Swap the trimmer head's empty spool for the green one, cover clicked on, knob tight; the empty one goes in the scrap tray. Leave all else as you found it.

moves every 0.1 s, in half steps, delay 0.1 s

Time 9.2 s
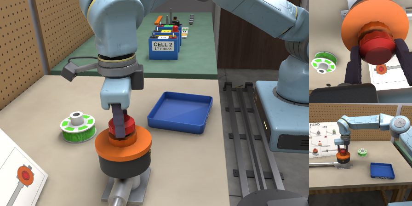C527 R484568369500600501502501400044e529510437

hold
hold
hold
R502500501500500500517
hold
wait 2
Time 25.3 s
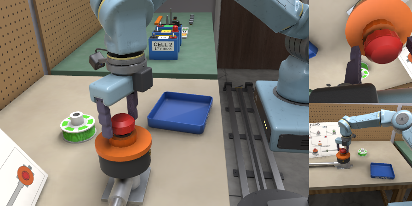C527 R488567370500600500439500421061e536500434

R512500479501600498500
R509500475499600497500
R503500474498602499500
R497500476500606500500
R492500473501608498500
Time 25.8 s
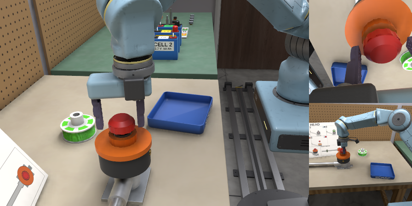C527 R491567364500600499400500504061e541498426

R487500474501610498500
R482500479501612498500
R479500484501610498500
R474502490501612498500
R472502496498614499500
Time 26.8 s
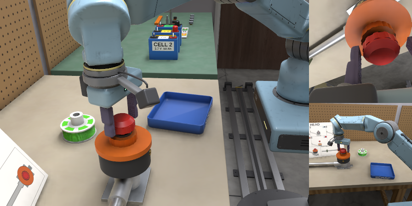C527 R479567359500600500557500582061e541510411

R486500524499606497500
R491500525499604497500
R500500521500586500500
R508500514500564500460
R507500508500536500460
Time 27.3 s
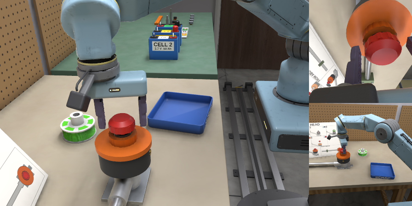C527 R477567365500600500600500499061e543508411

R503498504500514500460
R502500501500502500460
R497500501500498500490
R497500501500498500490
R497500501500496500490
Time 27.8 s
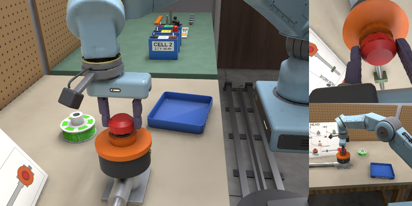C527 R478567366500600500598500483047e545506411

R497500494500464500500
R497500485499420502500
R502500480499400502500
R506500481499394502500
R512500482499392502500
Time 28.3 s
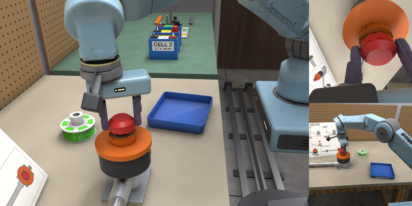C527 R478567363501600500595499531046e543508411

R517500486498390503500
R520500488498390503500
R524500495499390502500e498484520
R526500498499388502500
R525500505499390502500
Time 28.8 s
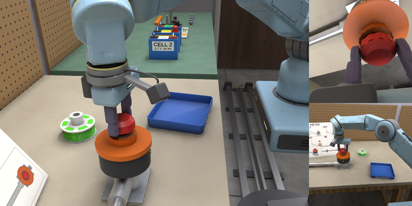C527 R482567358500600500521500598046e542507413

R525500509500390500500
R524500515500390500500
R522500519500390500500
R517500523500390500500
R513500526502392501500
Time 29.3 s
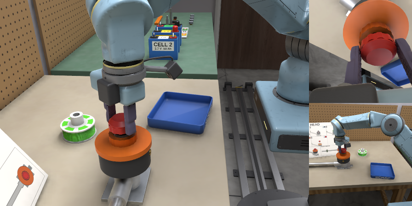C527 R488567360500600499426500567046e542502420

R507500529502396501500
R502500529502394501500
R498500529501398503500e485498535
R492500527501400503500e483500534
R488500525500400504500e484502528
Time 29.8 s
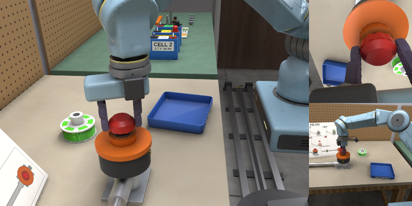C527 R490567365501600499404501471046e539500428

R485500524500402504500e482508529
R482500520500404504500e481512526
R480500516500404504500e479516521
R477500512498408503500e469530526
R481500510499426502500e467536527
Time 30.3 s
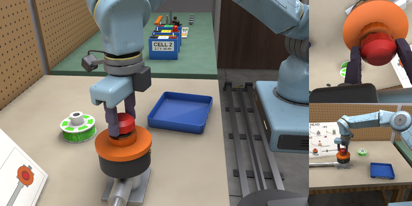C527 R486567369501600501466501406046e534503434

R487500507499462502500
hold
hold
R499500502500500500500
hold
hold
R499500502
R500500500
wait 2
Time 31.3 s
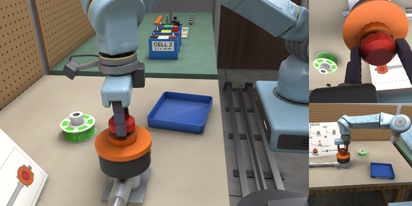C527 R484567370501600501500501400046e530508436

hold
hold
R500500500500500500515
hold
hold
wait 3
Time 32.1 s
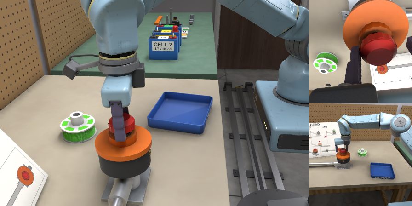C527 R484567370501600501500501400062e530508436

R501500503499512502500
R504500509497534501500
R510500510498560499500e514476508
R518500501500582500500e536458481
R525500489501594498500e550452459
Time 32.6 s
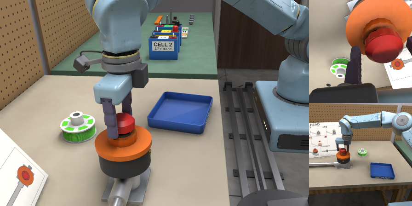C527 R486567371500600500467500405062e531505438

R520496484500600500500e543464460
R514498483500598500500e525482471
R512500479501600498500
R509500475501602498500
R505500475500602500500
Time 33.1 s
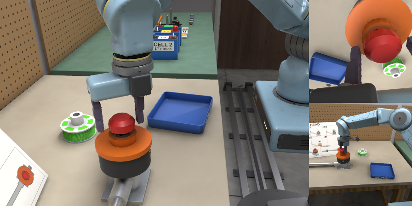C527 R491567366500600500404500472062e541497429

R498500474500604500500
R494500474501608498500
R489502475499610497500
R482500479498612499500
R477500483501616498500
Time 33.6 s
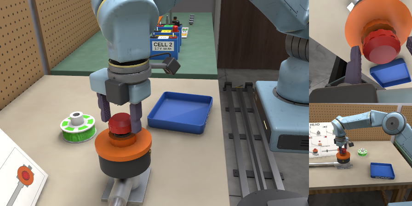C527 R489567360500600499426501567062e544500419

R476502486501616498500
R472500493501616498500
R472500501501614498500
R472502505500614500500
R475500511500614500500
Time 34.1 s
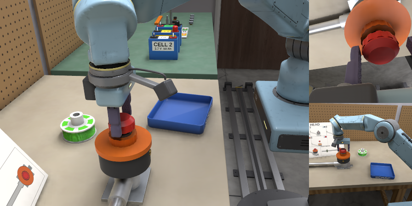C527 R482567358500600500526500596062e544507411

R479500518498612499500
R479502521499612497500
R486500524501608498500
R491500525500604500500
R500498521500586500500e509480509
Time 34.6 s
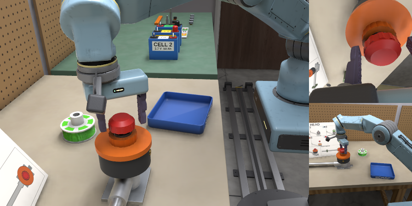C527 R477567363500600500597500524062e543510409

R507500516500564500460e510478508
R509500509500538500460e510484503
R505498503500512500460e505494498
R500502500498502499460
R497500501500500500490
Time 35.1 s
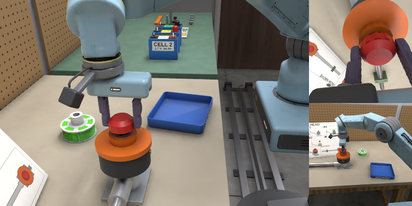C527 R478566366500600500598500482046e546506410

R497500501500498500490
R497500501500496500490
R497500494500464500500
R497500485500420500500
R502500480499398502500
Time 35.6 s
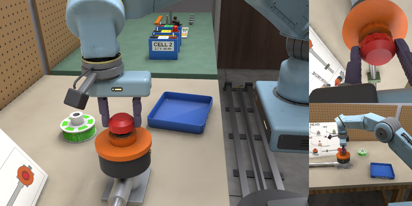C527 R478566365500600500600500501045e545506410

R507500479499392502500
R511500481499392502500
R516500484499390502500
R521500487499388502500
R523500492499390502500
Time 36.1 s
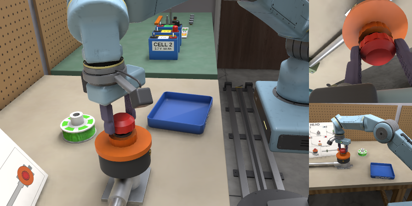C527 R480566360501600500551499586045e543508411

R525500496499388502500
R527500501499388502500
R527500508500388500500
R524500514501388498500
R523500517501388498500
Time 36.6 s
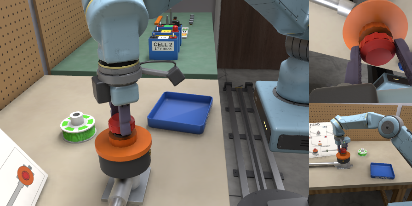C527 R486566359499600500449500586045e544503415

R518500521502392501500e490482538
R514500524502394501500e490484538
R510500526502396501500
R505500528502396501500
R501500528501396503500
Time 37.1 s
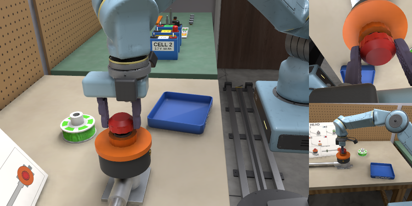C527 R489566363500600499400500501045e542499424

R494500527501400503500
R491500525501402503500
R487500523501400503500
R484498521501404503500e477514529
R481496517499404502500e463528537
